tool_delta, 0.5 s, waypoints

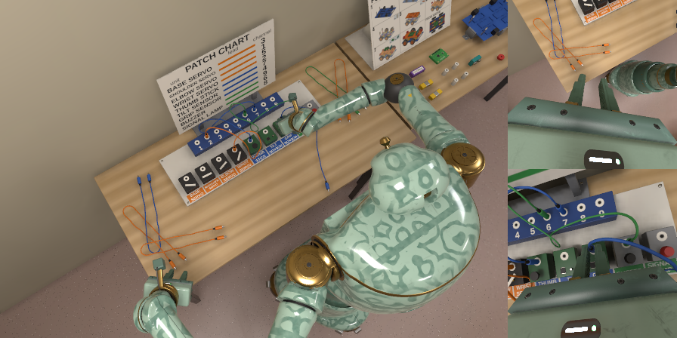R 122 1339 703, -32 82 48, 84 0 55, 11. L -191 1133 124, 6 87 49, 99 0 -12, 26. Base. Camera 1412, 1 93 36, 100 -1 0

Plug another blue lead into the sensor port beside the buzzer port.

R487500518500501500489 L500500500 B500500500
